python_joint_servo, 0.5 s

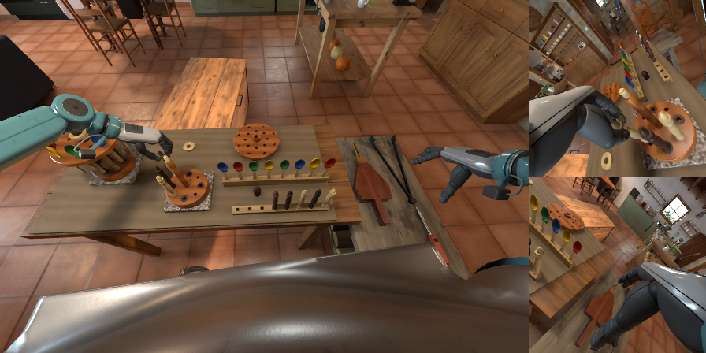R joints -37 45 50 130 62 -73 2, 295 -469 266, 0 0 -100, 100 0 0, 96, tips 15 -12 123, 21 106 124, 4 106 125. L joints 72 51 -84 72 118 -57 -68, 511 275 205, -1 -3 -100, -27 96 -3, 11, tips 15 -32 124, 22 -58 125, 4 -59 125. Torso joints 420. Base. Camera 103 -9 682, 52 -7 -85, -13 -99 0
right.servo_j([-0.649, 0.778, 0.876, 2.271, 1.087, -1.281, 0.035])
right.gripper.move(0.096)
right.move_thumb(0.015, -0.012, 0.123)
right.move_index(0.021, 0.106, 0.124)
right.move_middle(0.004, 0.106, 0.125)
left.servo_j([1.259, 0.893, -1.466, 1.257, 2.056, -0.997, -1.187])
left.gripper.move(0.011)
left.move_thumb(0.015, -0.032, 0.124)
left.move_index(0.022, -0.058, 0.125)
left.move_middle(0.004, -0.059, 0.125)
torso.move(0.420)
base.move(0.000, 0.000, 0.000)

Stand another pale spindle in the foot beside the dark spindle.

left.servo_j([1.249, 0.890, -1.477, 1.271, 2.014, -0.962, -1.180])
left.gripper.move(0.000)
left.move_thumb(0.016, -0.042, 0.121)
left.move_index(0.021, -0.051, 0.123)
left.move_middle(0.004, -0.055, 0.123)
